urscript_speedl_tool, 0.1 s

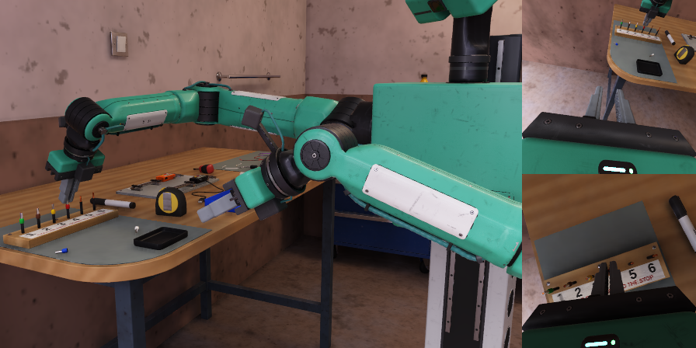R -441 267 1095, -40 86 30, 59 -1 81, 4. L -75 202 732, -77 50 39, 45 0 89, 22. Camera 1179, 0 19 98, 100 0 0

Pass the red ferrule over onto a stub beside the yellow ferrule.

speedl(in_tool([0.002, 0.003, 0.012, 0.00, 0.00, 0.00]), a=5) # right
rq_move(255) # right
speedl(in_tool([0.000, 0.000, 0.000, 0.00, 0.00, 0.00]), a=5) # left
rq_move(205) # left
